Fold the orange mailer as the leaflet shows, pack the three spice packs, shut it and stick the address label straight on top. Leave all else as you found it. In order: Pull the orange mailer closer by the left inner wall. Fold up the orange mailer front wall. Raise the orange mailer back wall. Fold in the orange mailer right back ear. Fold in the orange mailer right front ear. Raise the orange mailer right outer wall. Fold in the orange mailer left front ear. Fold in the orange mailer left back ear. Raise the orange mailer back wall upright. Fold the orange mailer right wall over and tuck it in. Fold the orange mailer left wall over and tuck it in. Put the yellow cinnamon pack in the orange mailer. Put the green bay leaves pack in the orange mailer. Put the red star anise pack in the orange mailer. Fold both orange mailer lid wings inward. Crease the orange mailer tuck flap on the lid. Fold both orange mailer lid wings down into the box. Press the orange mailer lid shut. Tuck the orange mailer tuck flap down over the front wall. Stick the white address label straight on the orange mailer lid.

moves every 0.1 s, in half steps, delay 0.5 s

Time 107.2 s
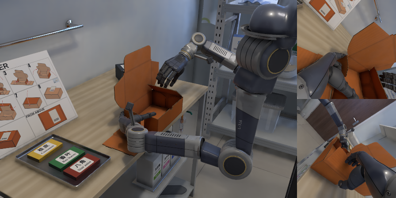C526 R528631548460591497453477415063t515508624i521584625m504587626r488587622l472589609e626624558 L498646506545508589586470459087t515525618i526385620m505460564r490463558l479463555e571634422

hold
R501510496505500498500t500504500i500496500m500496500r500496500l500497500
R501520492510500495500t500512500i500487500m500488500r500488500l500489500
R501524492510500495500m500488500r500488500l500489500
R500522494508500494500t500510500i500488500m500490500r500493500l500491499
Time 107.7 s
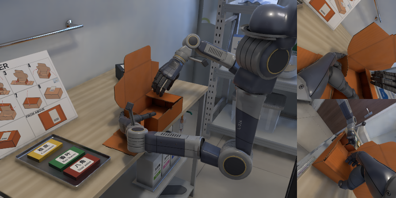C526 R525636545467594512452495412064t515508624i521588625m504587625r488587622l472589609e620621562 L498646506545508589586470459087t515525618i526385620m505460564r490463558l479463555e571634422

R499524496t500497500i500495500r500495500l500497500
R501524498501500498500i500495500l500498500
R502526501495502496500t500503499i500499500m500501500r500495500l500496500
R501524504490502492500t500510499i500498500m500499500
R500524506491500490500m500499500
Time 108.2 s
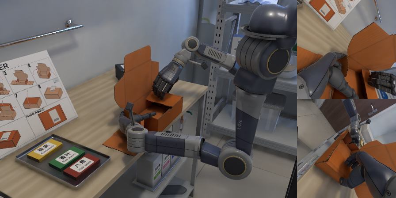C526 R525641543471594519452503412043t515517625i521577625m504574625r488575622l473576609e619621561 L498646506545508589586470459087t515525618i526385620m505460564r490463558l479463555e571634422

R502524505493500491500i500497500m500498500r500498500l500498500
R503524503493500491500t501507499i500495499m500497499r500497500l500497500
R502524501495500490500t501508499i500494499
R502524501497500490500t501509499m500497500r500498500l500498500
R502524501496500492500t501510498i501496499
